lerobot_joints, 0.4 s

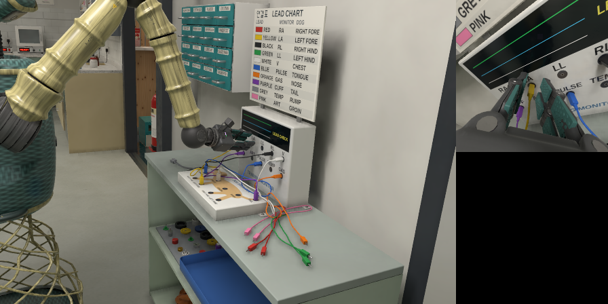R joints 142 1 -9 124 159 -62 57, 816 -261 937, 96 16 -21, -4 -70 -71, 27. Torso joints 495. Base. Camera 55 -1498 1328, 47 84 -29, 88 -47 4
{"j1.pos": 142.2, "j2.pos": 1.4, "j3.pos": -8.9, "j4.pos": 124.4, "j5.pos": 159.4, "j6.pos": -62.1, "j7.pos": 57.1, "grip.pos": 24, "t1.pos": 495.1, "forward.pos": 0.0, "left.pos": 0.0, "turn_left.pos": 0.0}

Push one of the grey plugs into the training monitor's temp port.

{"j1.pos": 143.8, "j2.pos": 1.5, "j3.pos": -9.0, "j4.pos": 126.6, "j5.pos": 159.3, "j6.pos": -62.8, "j7.pos": 56.7, "grip.pos": 24, "t1.pos": 495.2, "forward.pos": 0.0, "left.pos": 0.0, "turn_left.pos": 0.0}
